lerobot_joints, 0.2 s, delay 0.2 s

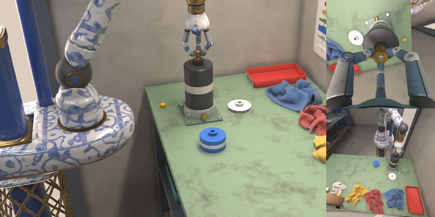R joints 1 27 32 92 -15 65 -97, 501 186 259, 1 1 -100, -66 75 0, 27, tips 0 -22 145, 19 10 146, -18 11 145. Torso joints 587. Base. Camera 115 -1351 926, 14 86 -49, 98 -19 -7
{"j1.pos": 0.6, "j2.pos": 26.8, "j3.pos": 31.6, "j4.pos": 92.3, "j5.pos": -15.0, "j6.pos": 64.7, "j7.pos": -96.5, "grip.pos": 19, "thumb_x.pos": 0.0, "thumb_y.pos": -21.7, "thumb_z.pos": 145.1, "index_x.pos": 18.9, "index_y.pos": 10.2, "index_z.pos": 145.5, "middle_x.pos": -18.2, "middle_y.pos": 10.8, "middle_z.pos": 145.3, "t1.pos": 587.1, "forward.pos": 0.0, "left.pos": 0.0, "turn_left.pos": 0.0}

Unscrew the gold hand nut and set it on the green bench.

{"j1.pos": 0.9, "j2.pos": 25.3, "j3.pos": 32.1, "j4.pos": 89.6, "j5.pos": -13.9, "j6.pos": 68.7, "j7.pos": -97.2, "grip.pos": 9, "thumb_x.pos": 0.0, "thumb_y.pos": -9.2, "thumb_z.pos": 139.4, "index_x.pos": 0.8, "index_y.pos": 0.2, "index_z.pos": 135.5, "middle_x.pos": -0.5, "middle_y.pos": 0.2, "middle_z.pos": 135.3, "t1.pos": 587.1, "forward.pos": 0.0, "left.pos": 0.1, "turn_left.pos": 0.0}
